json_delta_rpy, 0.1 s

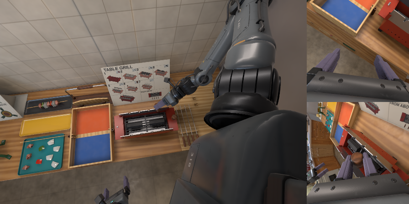R 248 -299 219, 55 48 -69, -15 -75 -64, 30. L 295 148 181, 40 -37 -84, -61 -79 6, 94. Base. Head -69 69. Camera 180 -52 933, 13 -34 -93, -93 -36 0

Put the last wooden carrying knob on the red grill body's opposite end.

{"right": {"position": {"x": 16.5, "y": 15.3, "z": 1.7}, "rotation": {"roll": -2.3, "pitch": -3.1, "yaw": 1.9}, "grip": 0.00}}
